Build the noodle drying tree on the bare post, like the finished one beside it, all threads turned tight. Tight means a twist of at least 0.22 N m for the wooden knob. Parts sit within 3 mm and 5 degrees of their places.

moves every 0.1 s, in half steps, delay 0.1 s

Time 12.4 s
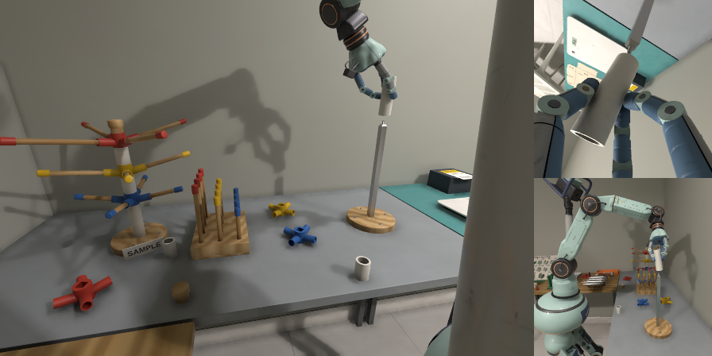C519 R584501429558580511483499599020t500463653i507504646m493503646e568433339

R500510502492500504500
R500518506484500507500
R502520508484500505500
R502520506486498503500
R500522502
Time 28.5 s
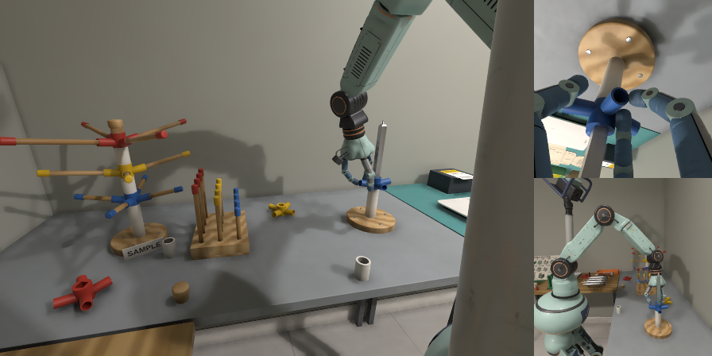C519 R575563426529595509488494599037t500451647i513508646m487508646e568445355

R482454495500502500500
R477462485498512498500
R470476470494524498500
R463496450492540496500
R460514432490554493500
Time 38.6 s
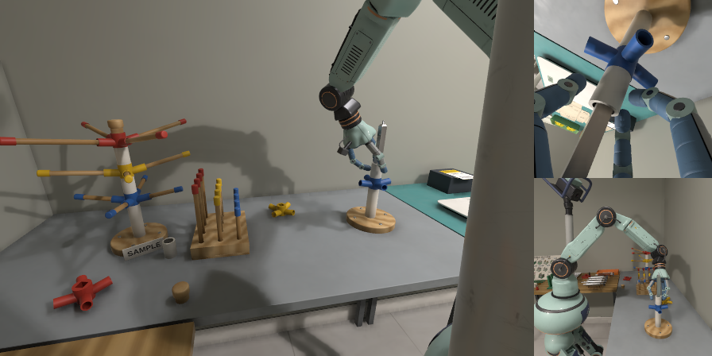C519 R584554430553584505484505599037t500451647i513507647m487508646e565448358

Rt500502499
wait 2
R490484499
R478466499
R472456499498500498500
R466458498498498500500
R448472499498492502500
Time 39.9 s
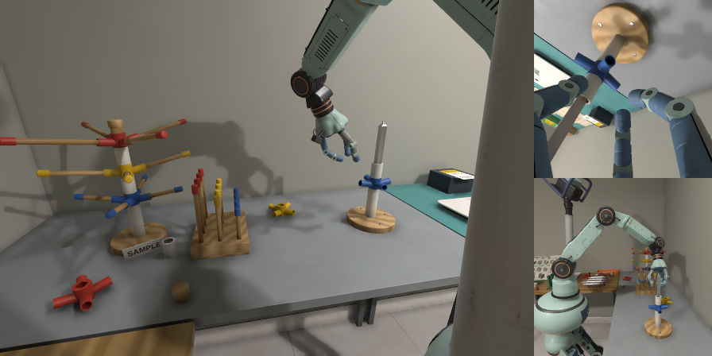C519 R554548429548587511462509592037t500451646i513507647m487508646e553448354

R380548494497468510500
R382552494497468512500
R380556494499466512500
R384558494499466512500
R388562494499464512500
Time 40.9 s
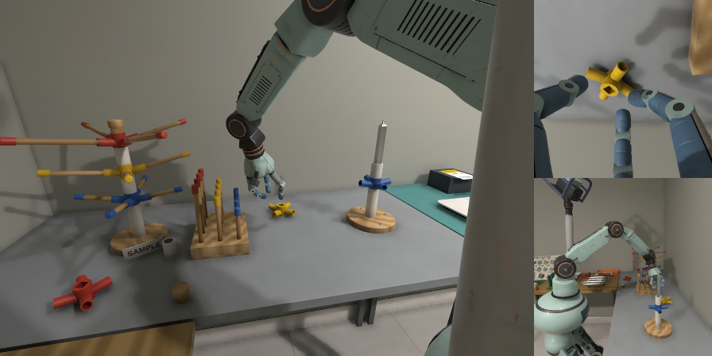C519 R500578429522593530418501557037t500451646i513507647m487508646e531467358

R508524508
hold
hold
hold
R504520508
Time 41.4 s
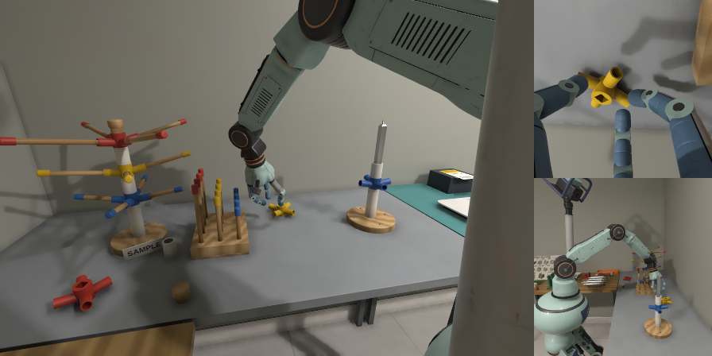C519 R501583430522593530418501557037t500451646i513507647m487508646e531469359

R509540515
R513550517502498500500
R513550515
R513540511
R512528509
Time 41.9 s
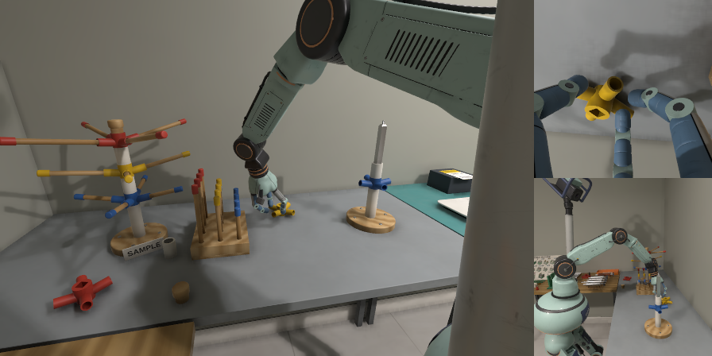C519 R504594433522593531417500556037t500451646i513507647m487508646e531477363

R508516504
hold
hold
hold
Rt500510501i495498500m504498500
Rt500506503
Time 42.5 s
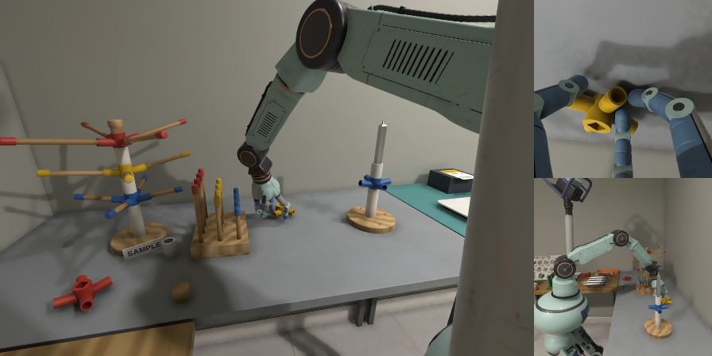C519 R505596434521593531417500556037t500451646i513507647m487508646e531479364

Rt500506503i495498500m504498500
Rt500506502i496498500m504498500
Rt500507502i498498500m503498500
Rt500509501
Rt500510500
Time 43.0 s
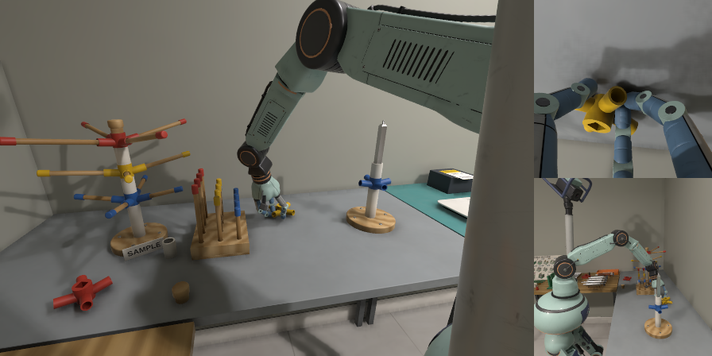C519 R505596434521593531417500556020t500463650i507504647m492505647e531478364

Rt500511499
Rt500512499
Rt500511499
Rt500512497i499499499m501499499
Rt500514496i498498498m502497499
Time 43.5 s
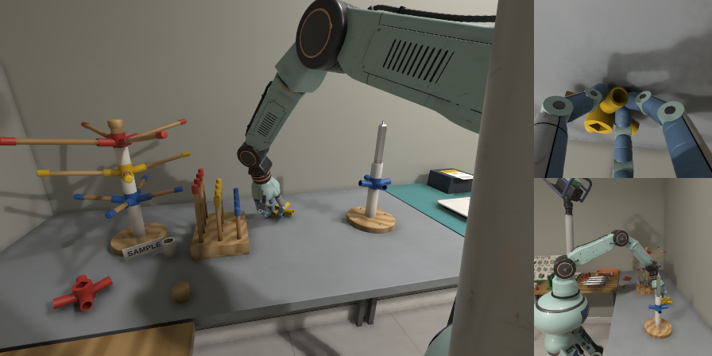C519 R505596434521593531417500556013t500476650i508506647m492506647e531478364

Ri498495498m502495499
Ri497493497m503492498
R500496500i496489497m503489497
R500480500i496488496m504488496
R502458498
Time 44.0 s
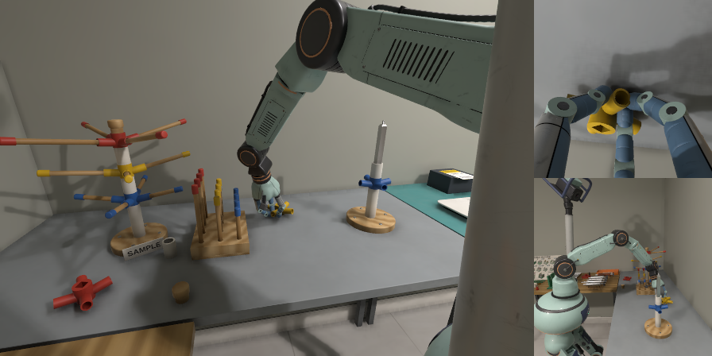C519 R505595434521593531417500556011t500477650i507505647m493506648e531477364

R508434498498502500500
R520416497498506500500
R542402496496512500500
R560392497494516500500
R570390498494516498500
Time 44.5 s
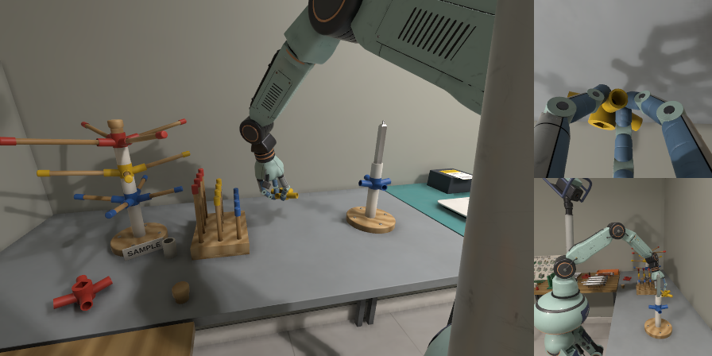C519 R514571433523593527422501563011t500476651i508504647m493505647e539461358

R576392494494514498500
R580390494496514498500
R581392492498512498500
R581396490498512498500
R583394490498512498500
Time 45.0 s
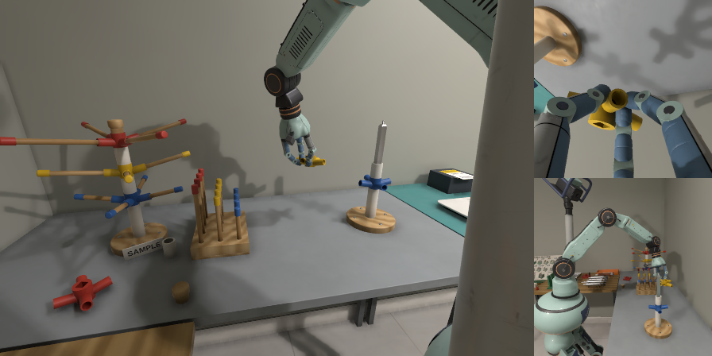C519 R533544432527594522429503570011t500476651i508504647m493505647e554443348

R583398486500512498500
R587398485502510498500
R589402481502512500500
R589408479502514500500
R591418477504514500500
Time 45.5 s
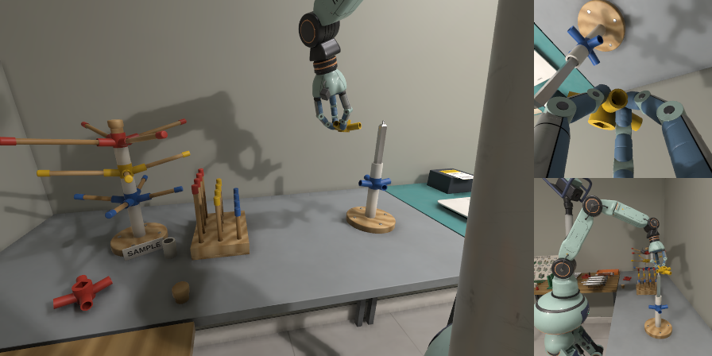C519 R559514427529594520438502579011t500476651i508504647m493505647e567430334

R591430475504514500500
R575460478504512498500
R555488487502510498500
R526518495500506498500
R508532500
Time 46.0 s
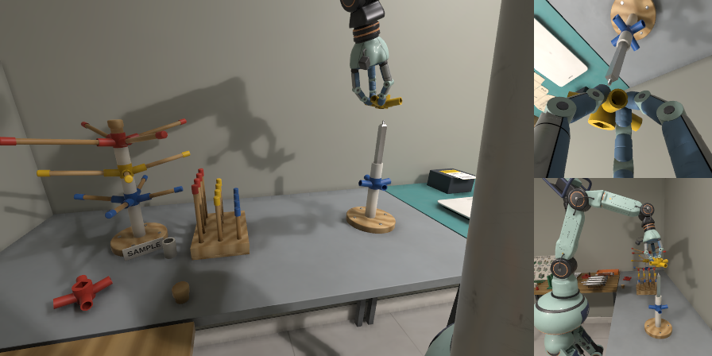C519 R576505422530593520446499584011t500476651i508504647m493505647e573426326

R500524500
hold
hold
hold
R502512502504508502500
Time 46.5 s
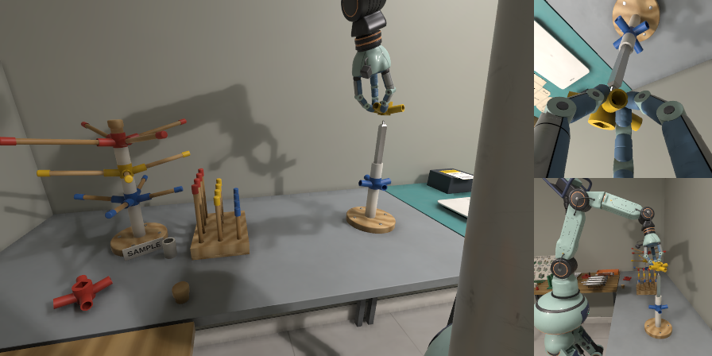C519 R576509422531593520446500584011t500476651i508504647m493505647e573426327

R502522504506512504500
R502524504504508504500
R502522502502504502500
R500520500
R498520500
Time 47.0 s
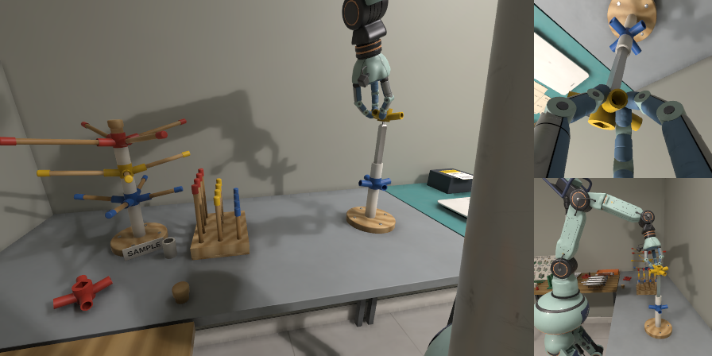C519 R577515423530593521452496588011t500476651i508504647m493505647e573427329

R500520500
R500522500
R500524500500500502500
R498524500
R498524500498500502500
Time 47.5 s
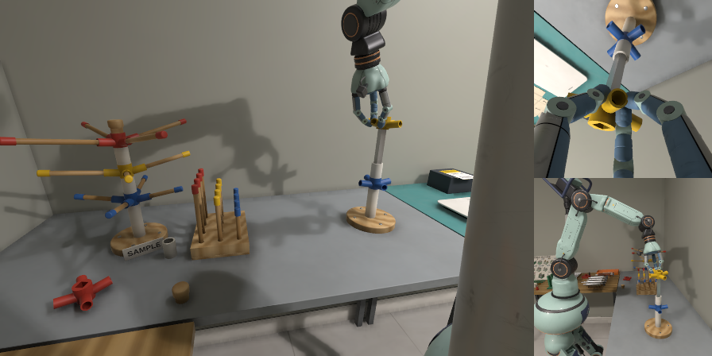C519 R577521423529593521452496588011t500476651i508503647m493505647e572428331

R500528500
R500538500
R500552500500500502500
R502568500498500504500
R502574502498500504500
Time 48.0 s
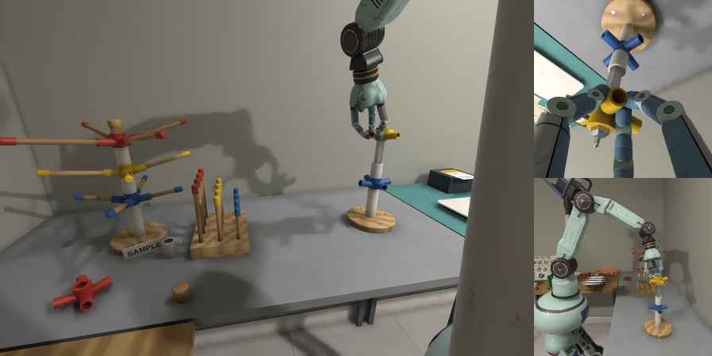C519 R577534423528594519452496588011t500476651i508503647m494505647e572431336

R502562502
R500540500
R500528500
R500522500
R502512500
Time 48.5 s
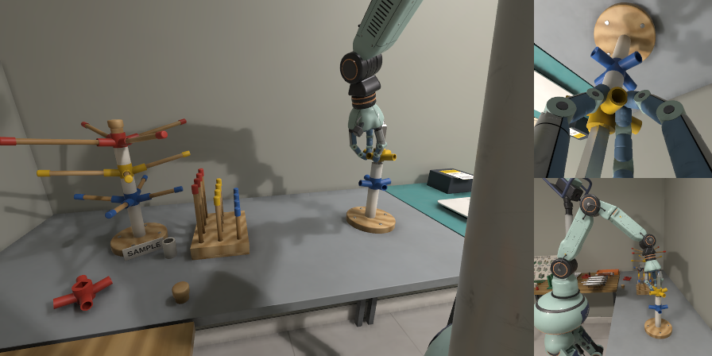C519 R577546423527594519452496588011t500476651i508503647m494504647e571434341

hold
R500500500
hold
R500502500498500502500t500496499i504503500m496503500
Rt500493499
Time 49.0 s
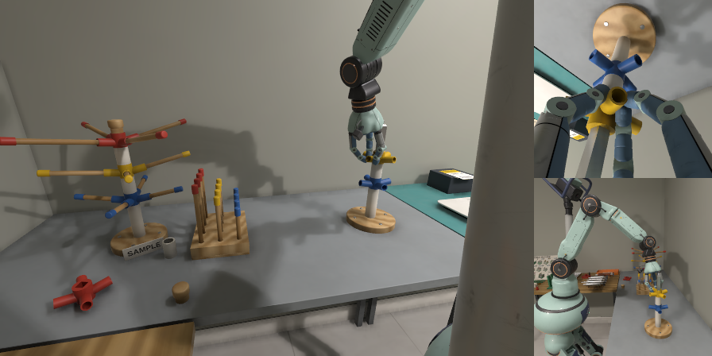C519 R577546423526595519452496588012t500475651i509503647m494505647e571434342

R500500500500500500500t500495498i504502500
Rt500494498i505502500m495502500
R500500500t500492499i503502500m495502500
Rt500491499i501502500m497501500
Rt500491499
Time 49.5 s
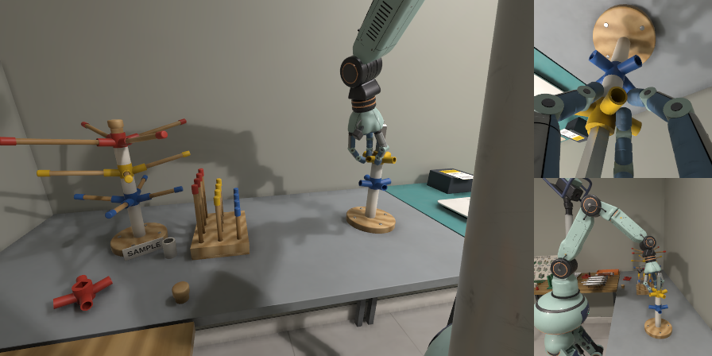C519 R577546423526595519452496588027t500465649i514506647m488508647e571434342

Rt500491499
Rt500490499
Rt500493499
hold
hold
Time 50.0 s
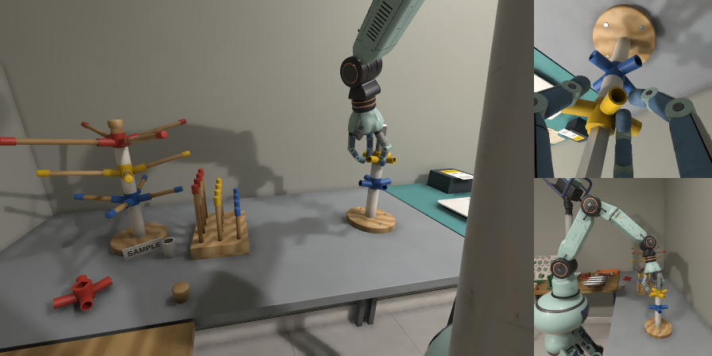C519 R577546423526595519452496588037t500452647i514507647m487508647e571434342

hold
R494482498
R488462495
R486452493
R483456489500498498500
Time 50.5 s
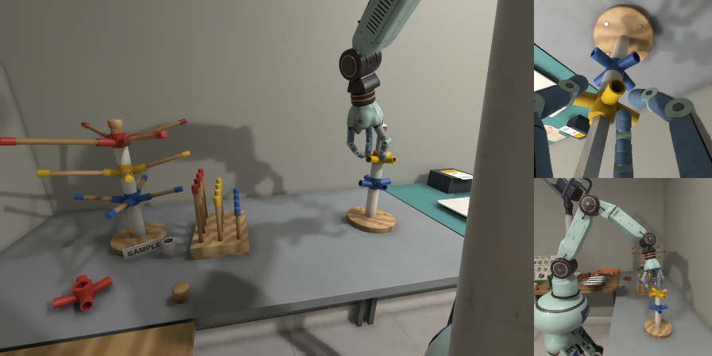C519 R575539422526595519452496588037t500451647i514507647m487508647e571432338

R467470480496494496500
R447488471494488496500
R418506460490478493500
R398520451488470491500
R389528448492466492500
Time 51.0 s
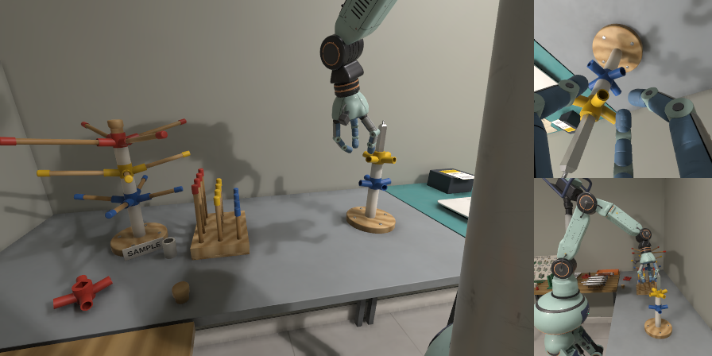C519 R554538411529594518436505577037t500451647i514507647m487508647e566430333

R383532446494466492500
R385532446496466492500
R385534444498466494500
R385534442500468496500
R389534442502470498500
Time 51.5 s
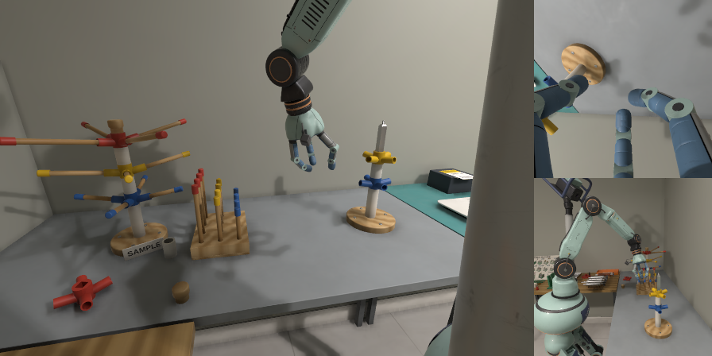C519 R522547396529592526416511553037t500451647i514507647m487508647e552433332

R391534440502470500500
R391536438502470502500
R393538438504470502500
R395540440504468502500
R391542440504466502500
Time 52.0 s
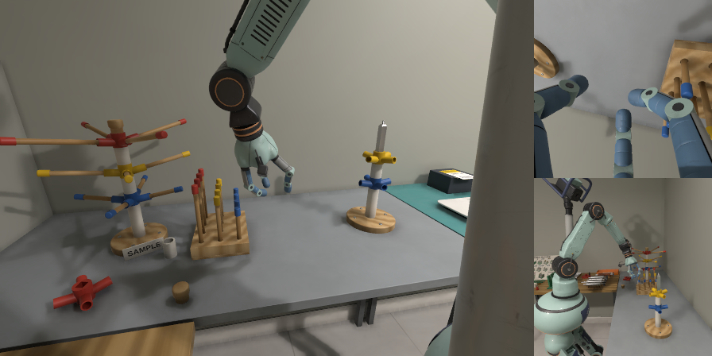C519 R495556381521591536405510530037t500451647i514507647m487508647e537438328

R393542442506466502500
R389544448508464504500
R386542454508462506500
R382538466510460509500
R379534478512458509500
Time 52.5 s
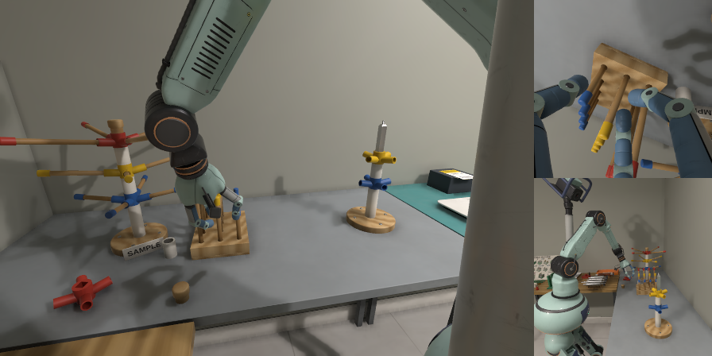C519 R464568368504588547400506496037t500451647i514507647m487508647e519448323

R380530492513460511500
R386524506513462513500
R407524519511470511500
R436524527508480506500
R466528528504490504500
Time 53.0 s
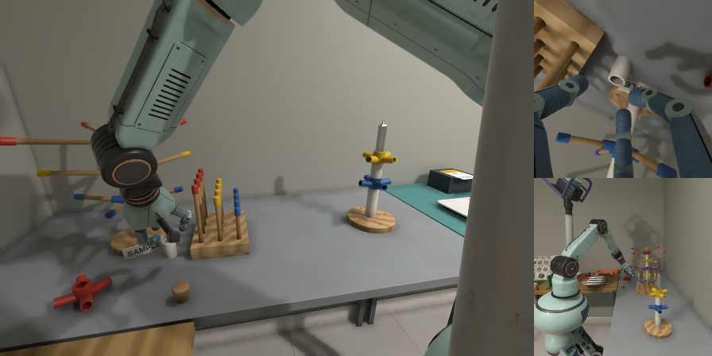C519 R437575370482583554406501467037t500451647i514507647m487508647e508461322

R485530527
R495520518
hold
hold
hold
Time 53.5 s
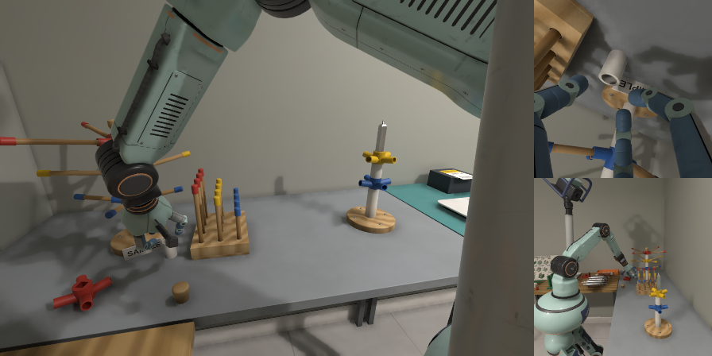C519 R435579373481582554406500466037t500451647i514507647m487508647e506465324

R497518512
R493538524
R490550530
R490548530500498502500
R495540526
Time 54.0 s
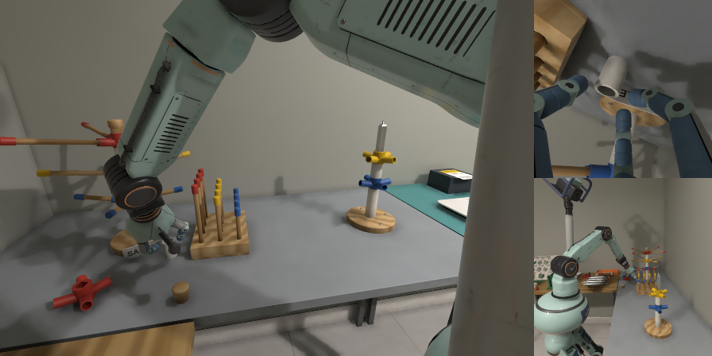C519 R433589379480582553406500466037t500451647i514507647m487508647e503473328

R497528518
R499516510
hold
hold
R500498500
hold
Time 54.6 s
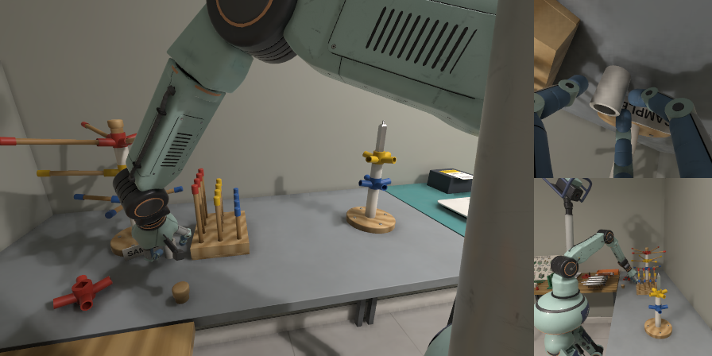C519 R433593381480582553406499465037t500451647i514507647m487508647e502477330

hold
Rt500513500i494497500m505496500
Rt500506503
Rt500507503i494497499m505496500
Rt500507503
Rt500510501
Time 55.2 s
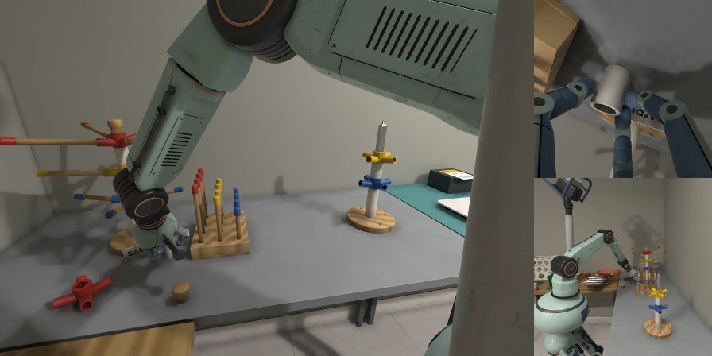C519 R432593381480582553406499465023t500460650i508505647m492505647e502477330

Rt500511501m502499500
Rt500513500i498498500m503498499
Rt500514499i498496499m504496497
Rt500515498i497493499m505493496
Ri496490496m505490495
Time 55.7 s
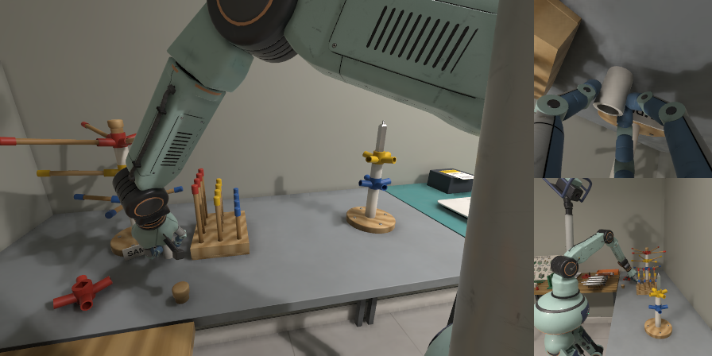C519 R433593381480582554406500465021t500466652i508507648m492508648e502477330

Rt500513497i495487495m505487494
hold
R500498500
R500480502
R500462498
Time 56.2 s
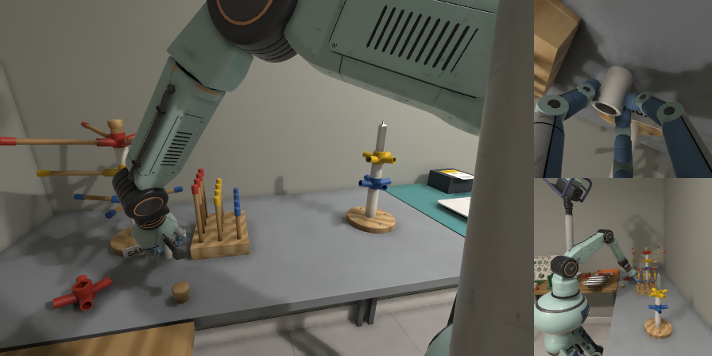C519 R432591381480582553406500465020t500464652i507505647m492504647e502475330

R511454483496504502500
R524456465492508504500
R551454451486516507500
R577448440481526509500
R599440453481534509500
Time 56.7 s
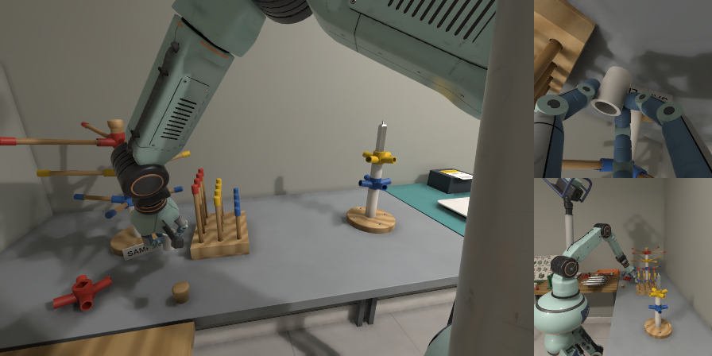C519 R440579373481585549404493474020t500464652i507505647m492504647e511458325

R614436474482538505500
R616436502486540501500
R615436524488542497500
R612436540490542493500
R609438550493538490500
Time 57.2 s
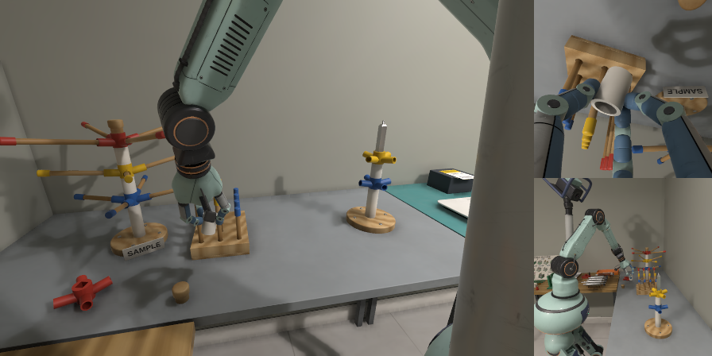C519 R471562371494590542401488511020t500464652i507505647m492504647e532439324

R607438558493536488500
R605436562491536487500
R605432564491534487500
R603434564491530485500
R603436564493530486500
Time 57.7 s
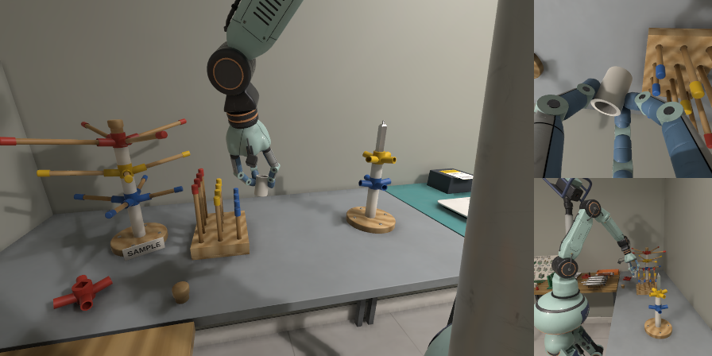C519 R503542388517593532410501545020t500464652i507505647m492504647e548431326

R605438562495530488500
R609436560499530486500
R609438558503532486500
R609442558507534486500
R611442558511536485500
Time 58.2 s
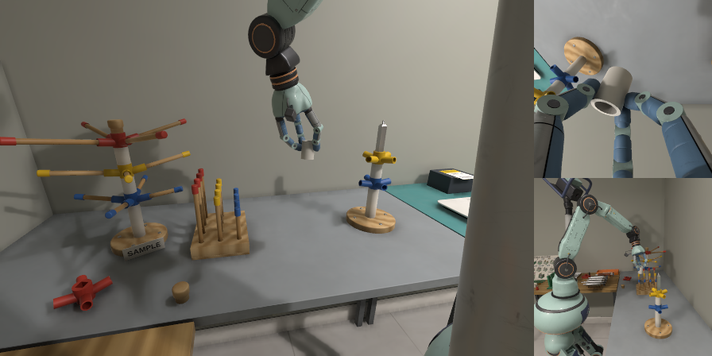C519 R532526404535590524428510568020t500464652i507505647m492504647e558429328

R611442558515538483500
R609444556517540485500
R611444556517542487500
R615442556519542489500
R611446554516540493500
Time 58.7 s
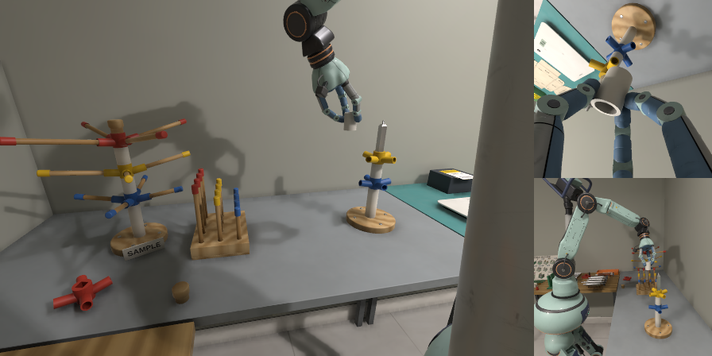C519 R563510419553582519459505591020t500464652i507505647m492504647e564429331

R607450552512540497500
R588466543506532500500
R563486529502522502500
R533512516
R512528505502504500500
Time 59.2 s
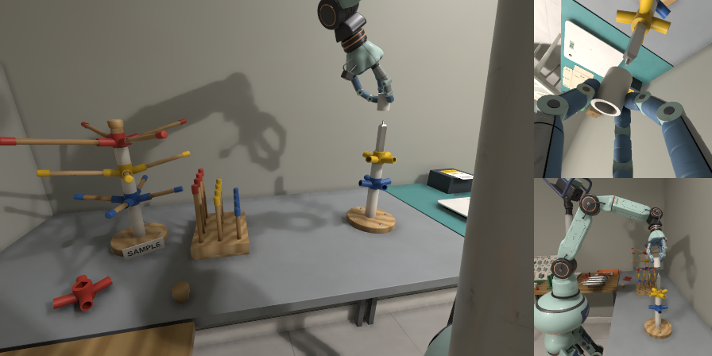C519 R583503428556582510483500598020t500464652i507505647m492504647e568433339

R500522500
hold
hold
R500500500
R500502502
R502508504494500506500
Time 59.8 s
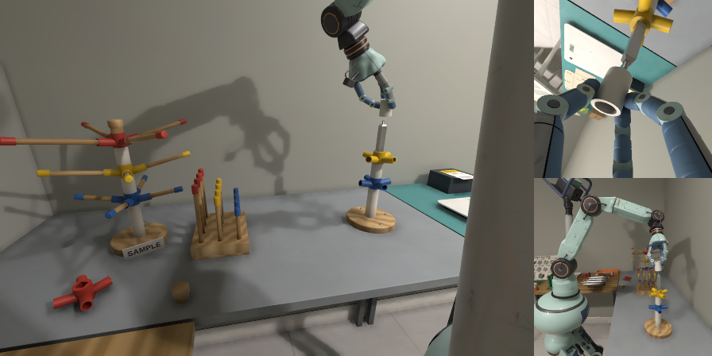C519 R584507428556582509483500599020t500464652i507505647m492504647e568433340

R504516508487500509500
R504520508487500509500
R502522506494500508500
R500524502
R500526500
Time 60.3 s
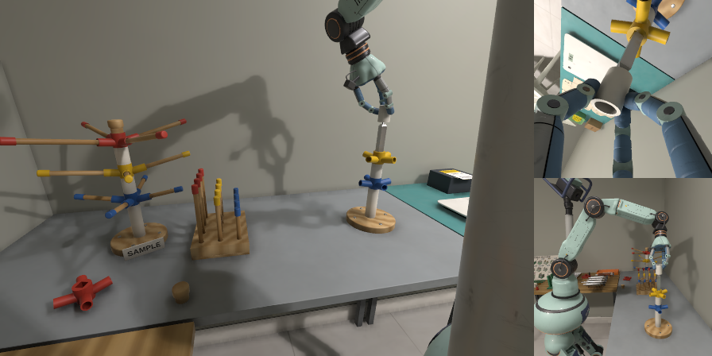C519 R584513430551586503483506598020t500464652i507505647m492504647e569436344

R500528500
R500530500498498500500
R500548500
R500564500500500500500
R498560500
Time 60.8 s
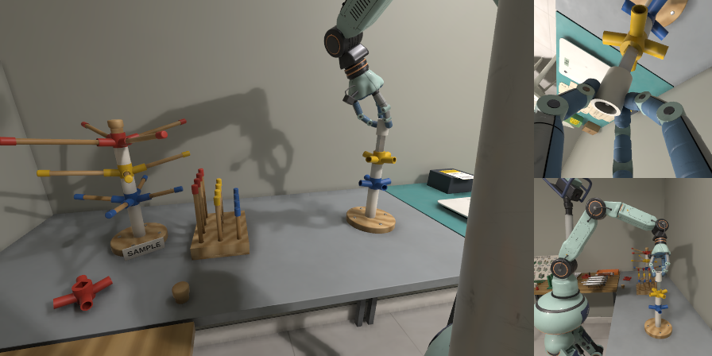C519 R584524429551586503483507598020t500464652i507505647m492504646e568439347

R498550500
R500534500
R500524500
R500512500
R500504500
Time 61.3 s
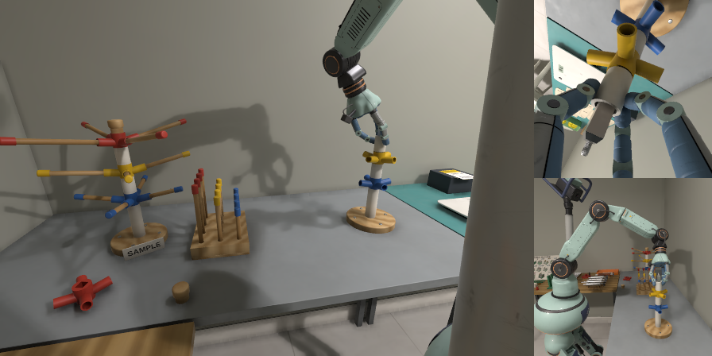C519 R584533429551586503483507598020t500464652i507505647m492504646e568441350

hold
hold
Rt500488499i505503500m495503500
Rt500489499
Rt500490498m495503500
Rt500491497i505504500m495503500
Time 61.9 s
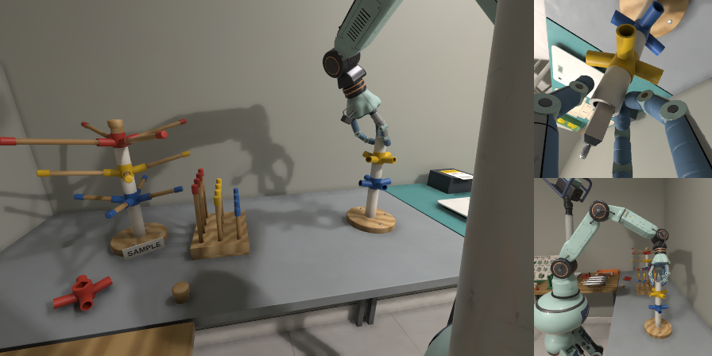C519 R584533429551586503483507598032t500454651i511507647m488506646e568441350

Rt500494497i503501500m498502500
Rt500496497
Rt500500498
Rt500502499
Rt500503499
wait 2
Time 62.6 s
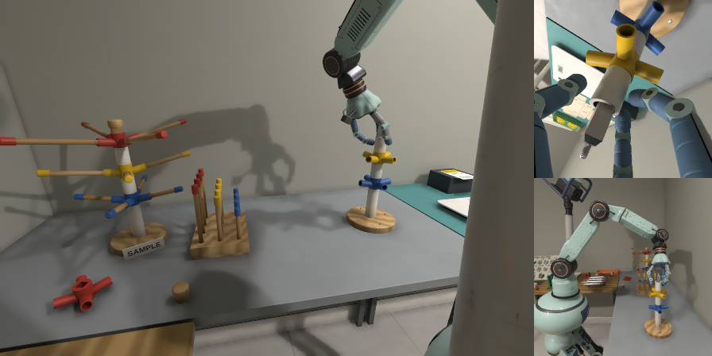C519 R584533429551586503483506598038t500451647i514508647m486508646e568441350

hold
R490484501
R478466501
R472458501
R470460496498500500500
R457474486494494502500
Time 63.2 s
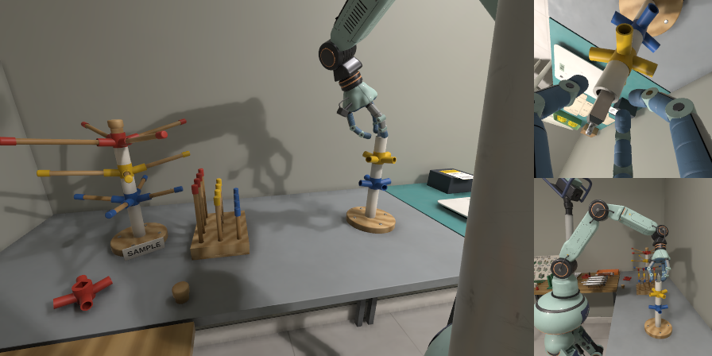C519 R579525429551586503483507598038t500451647i514508647m486508646e566439348

R435492473490486503500
R414510461486478505500
R396524450484472505500
R389532444484466505500
R387534442486464505500
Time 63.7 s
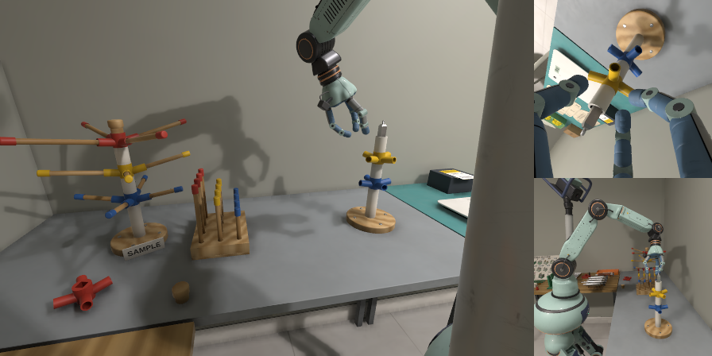C519 R554528418547588503460518590038t500451647i514508647m486508646e558438343

R389534442488464503500
R387534440490464503500
R387536438492464506500
R389536436494466508500
R391536436494466508500
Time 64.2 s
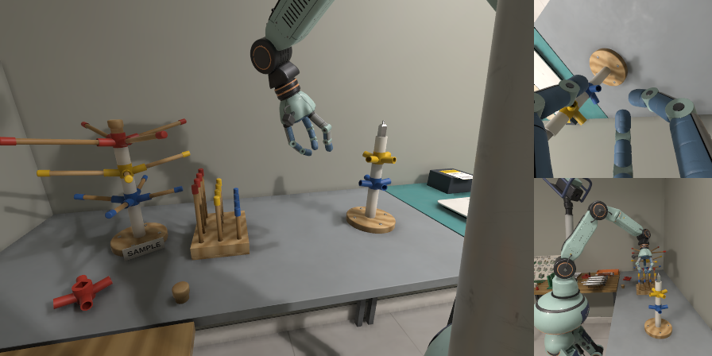C519 R523538401542590511432523570038t500451647i514508647m486508646e547438337

R393536436495466510500
R393538434495468512500
R395538432493470512500
R397538434493470514500
R397538434495470514500
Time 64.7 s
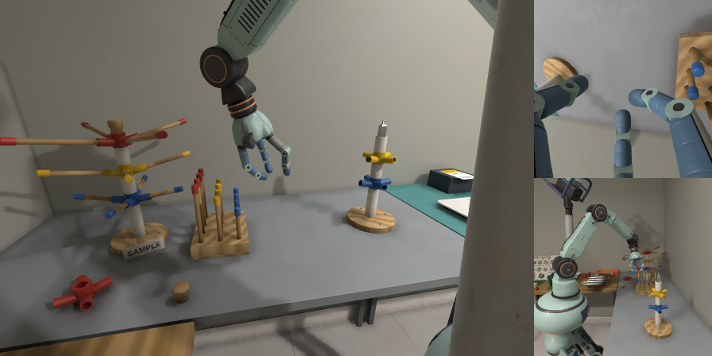C519 R497547385531594517414519548038t500451647i514508647m486508646e536440332

R395540432493470514500
R395540432493470516500
R395542432493468516500
R397540434495466516500
R395540434497462516500
